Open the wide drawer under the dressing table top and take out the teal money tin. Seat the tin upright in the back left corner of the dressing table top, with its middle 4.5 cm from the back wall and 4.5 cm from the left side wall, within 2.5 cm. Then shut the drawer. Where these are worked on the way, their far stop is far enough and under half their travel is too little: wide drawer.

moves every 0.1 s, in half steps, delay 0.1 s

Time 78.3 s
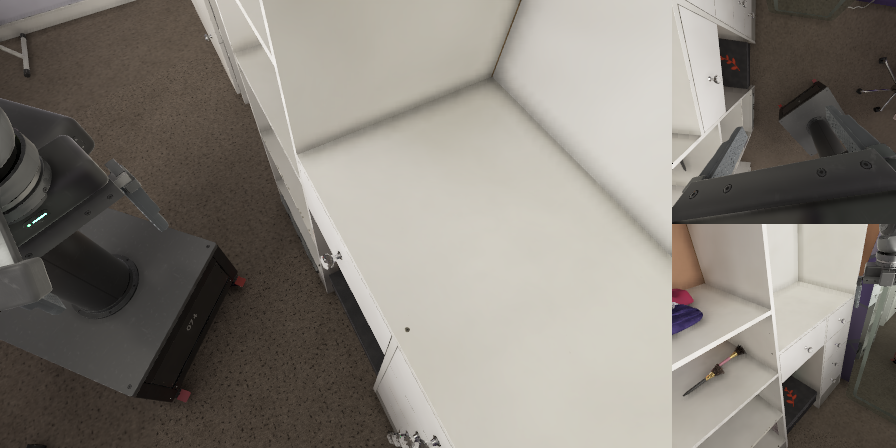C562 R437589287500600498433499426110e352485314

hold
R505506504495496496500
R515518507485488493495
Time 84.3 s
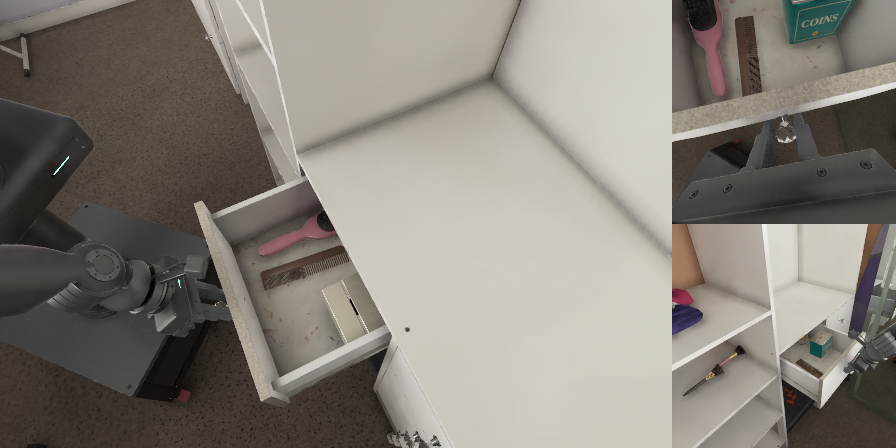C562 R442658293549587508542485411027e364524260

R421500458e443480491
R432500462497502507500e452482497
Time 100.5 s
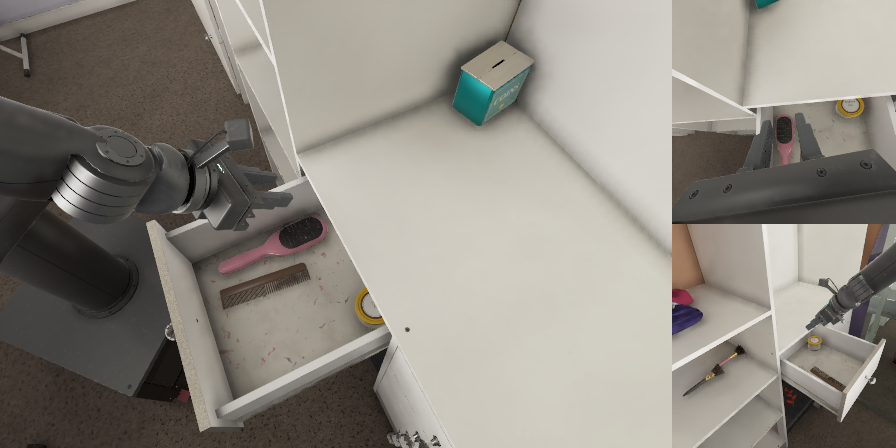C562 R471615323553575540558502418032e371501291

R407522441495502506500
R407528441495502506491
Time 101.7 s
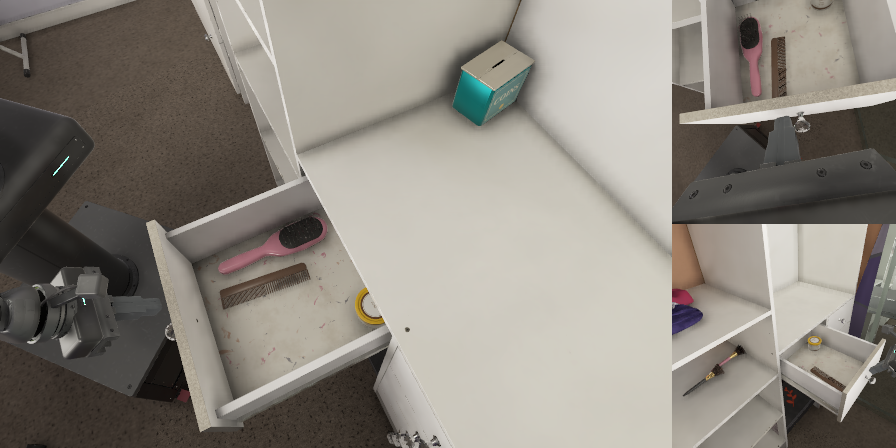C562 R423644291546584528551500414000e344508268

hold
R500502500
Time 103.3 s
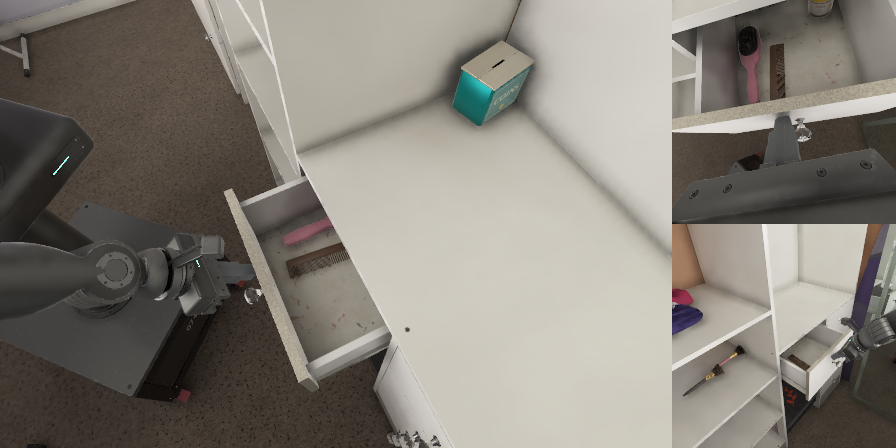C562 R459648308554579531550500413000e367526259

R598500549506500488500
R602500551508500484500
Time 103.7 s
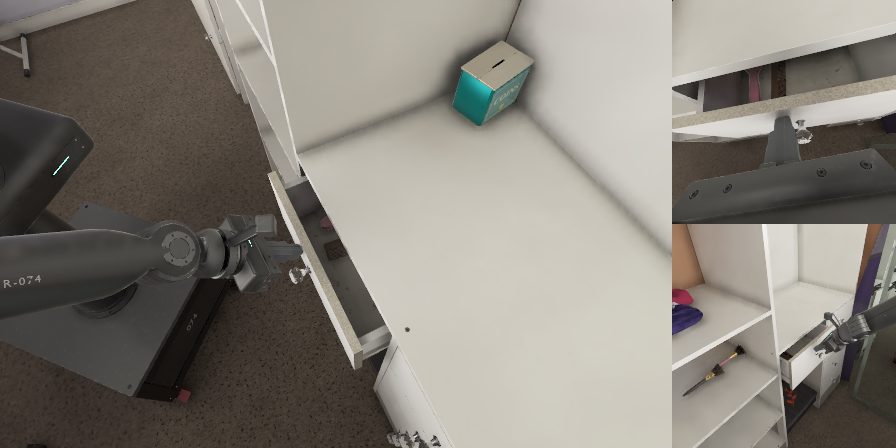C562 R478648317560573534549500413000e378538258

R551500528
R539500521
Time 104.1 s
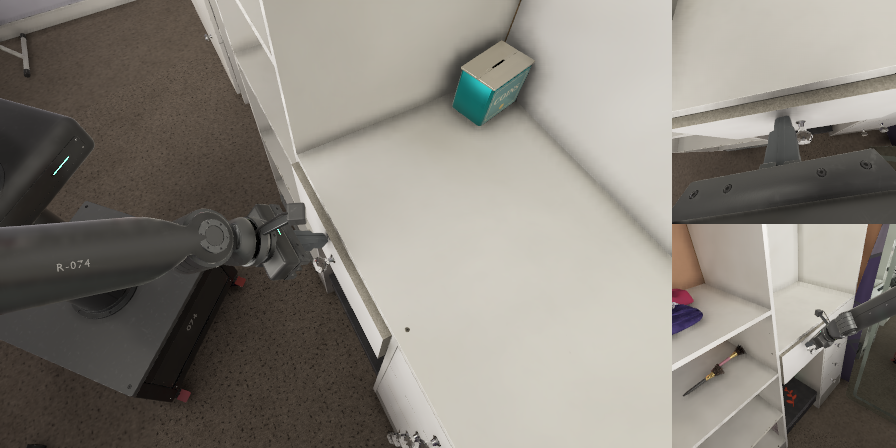C562 R487648321560572534549500413000e386541262

R521500512
R518500512
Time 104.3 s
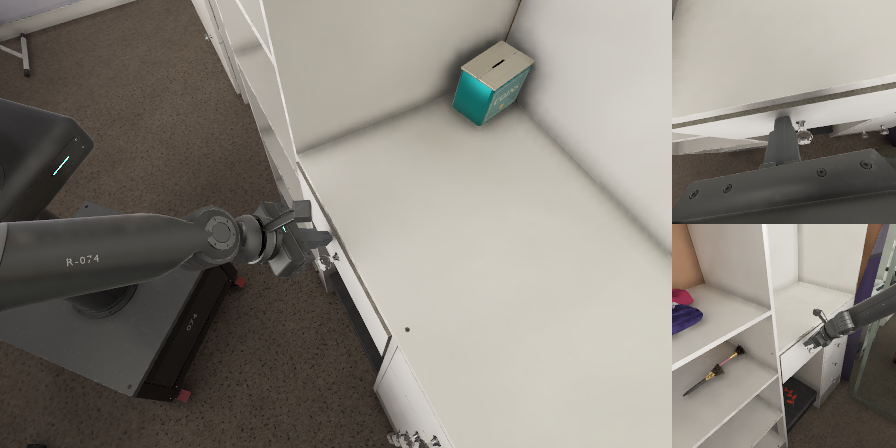C562 R489648322560572534549500413000e388541263

R517500510
R515500511
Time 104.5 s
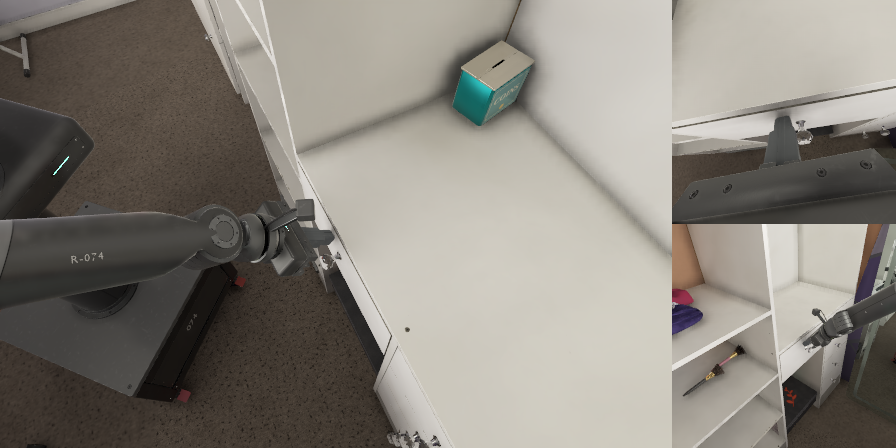C562 R489648322560572534549500413000e388541264

R514500510
hold
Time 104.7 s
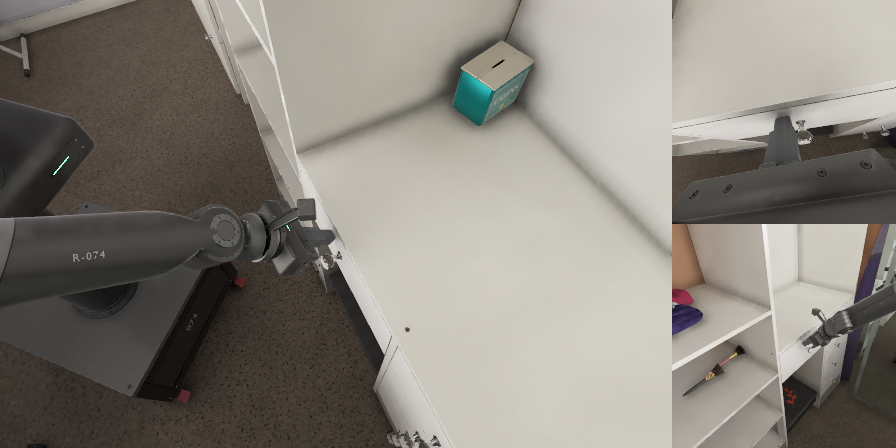C562 R490648322560572534549500413000e389540264

hold
R503494505500500497515
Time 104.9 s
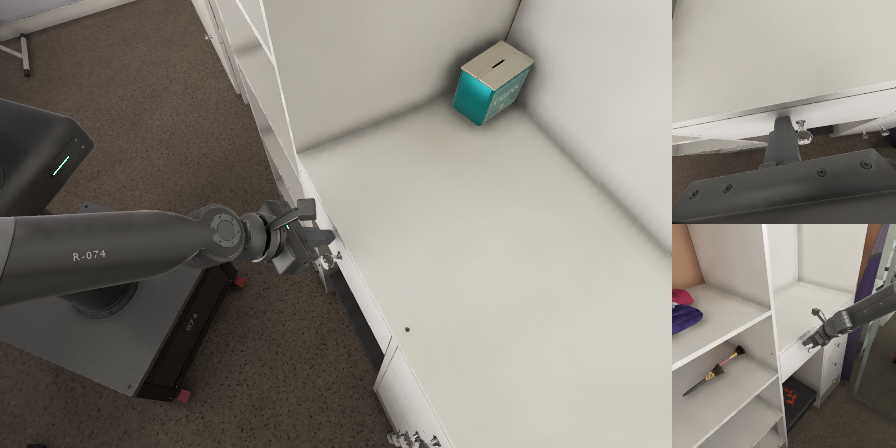C562 R490648322560572534549500413000e389540265

R492488499500500497540
R473476490500498497540
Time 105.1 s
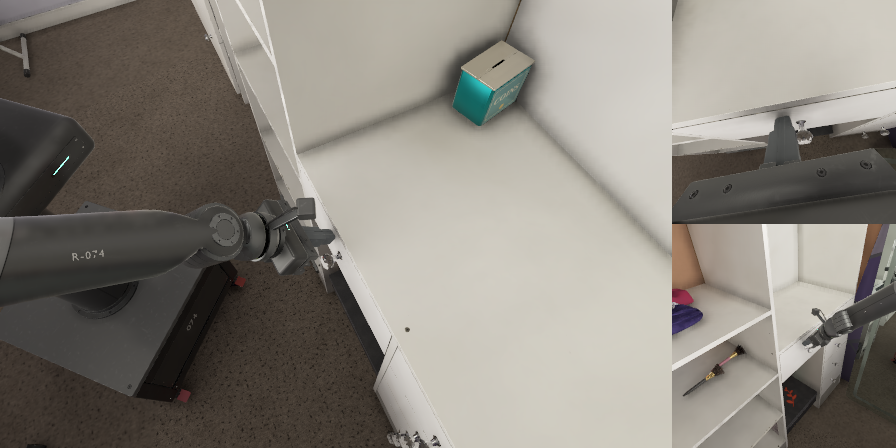C562 R489647322561572534549500413000e389540264

R458466478502500499540
R458460478502500499540
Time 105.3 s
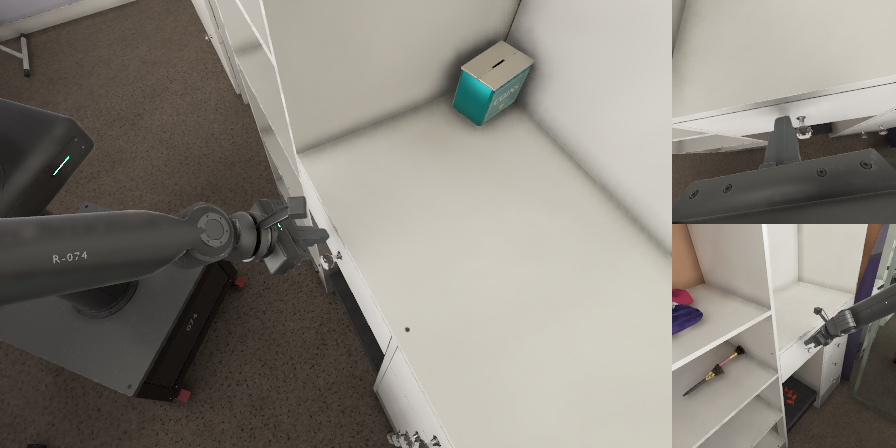C562 R486645321561572534549499413002e386539263

R467462484500500500540
R478470489500500500540
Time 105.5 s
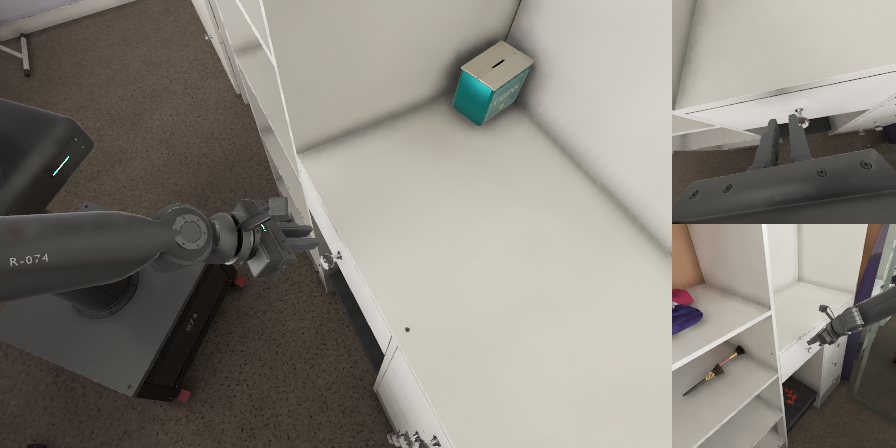C562 R481640318561571534549500413024e379533262

R485478493500500500540
R492490496500500500540
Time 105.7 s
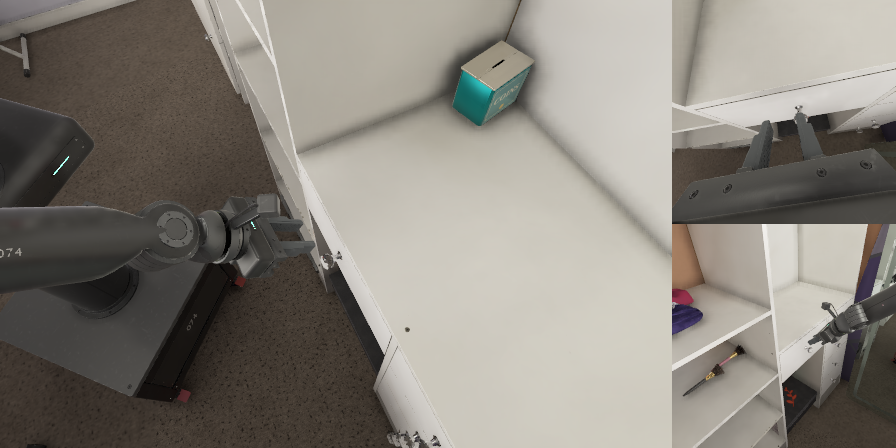C562 R480638318561571534549500413038e377531262

R497496500500500500533
hold
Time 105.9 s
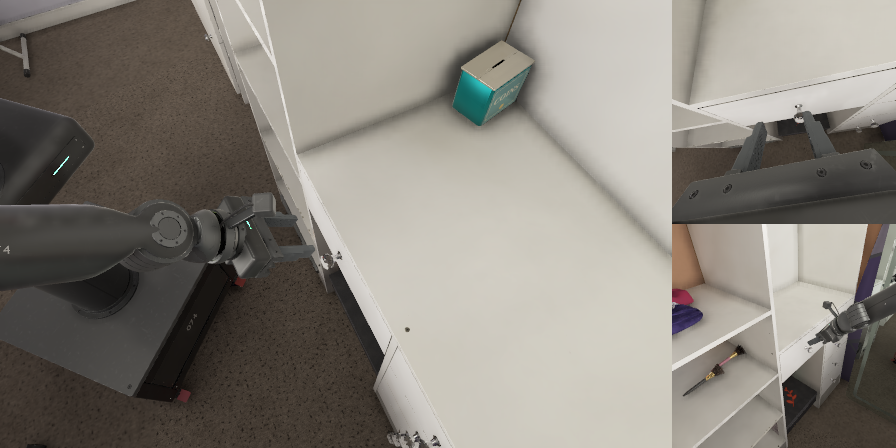C562 R479637317561571534549500413056e376529262

hold
hold
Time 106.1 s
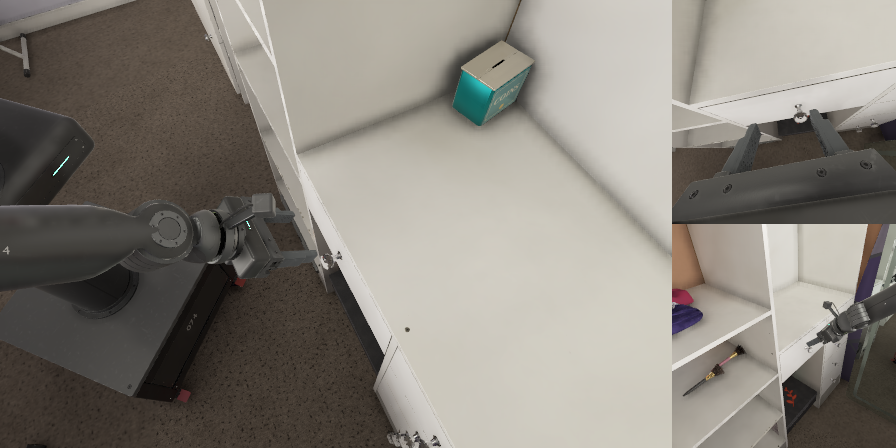C562 R479637317561571534549500413074e376529262

hold
hold
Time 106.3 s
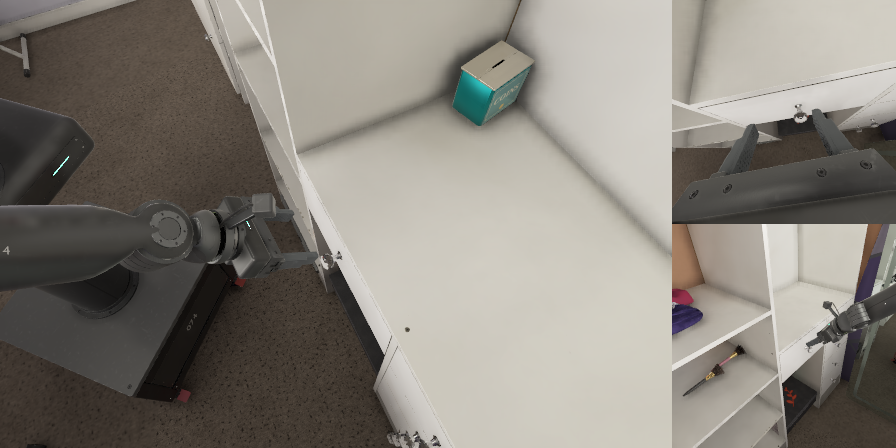C562 R479637317561571534549500413075e376529262

hold
hold
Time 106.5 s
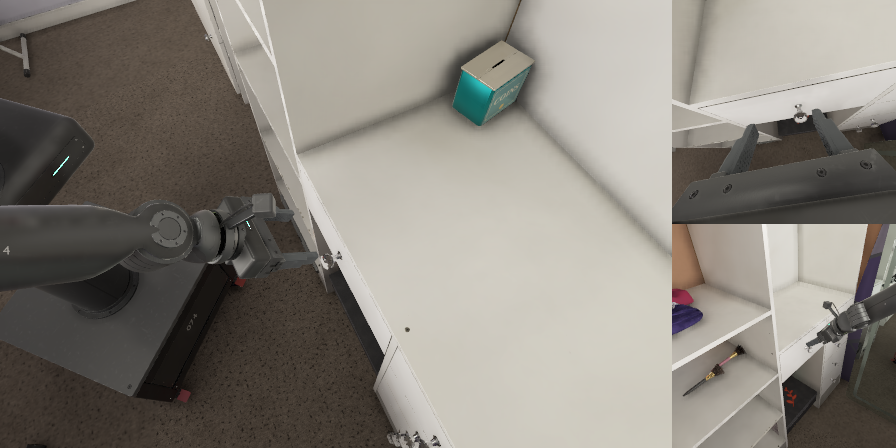C562 R479637317561571534549500413075e376529262

hold
hold
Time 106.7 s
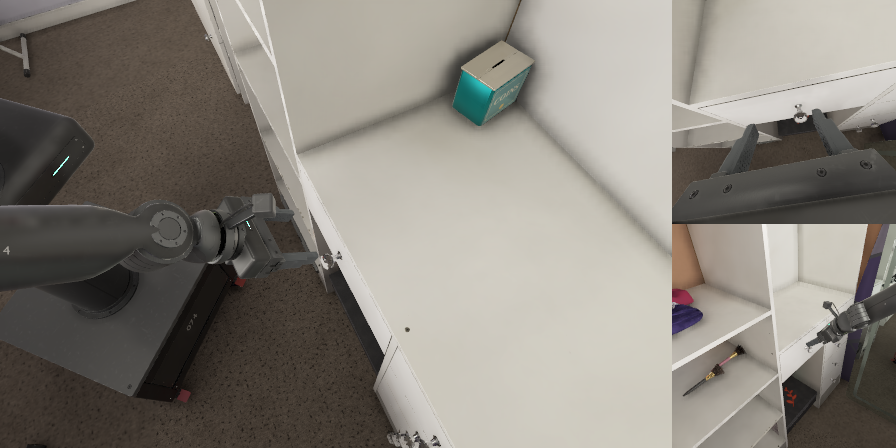C562 R479637317561571534549500413075e376529262

hold
hold
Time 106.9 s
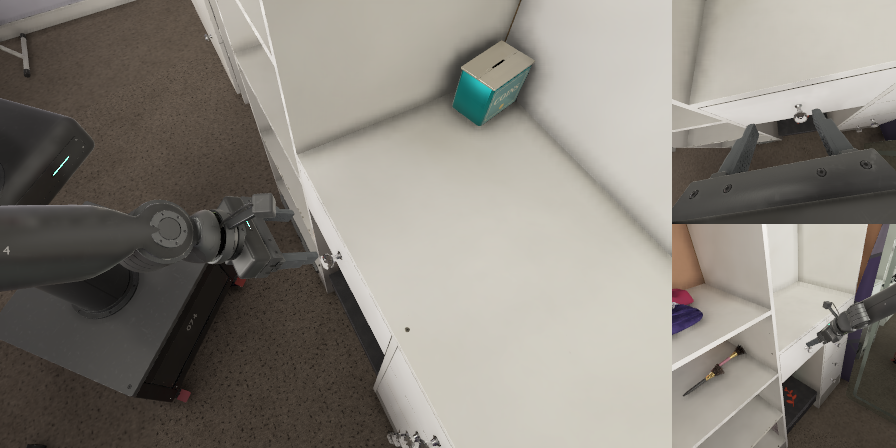C562 R479637317561571534549500413075e376529262

done
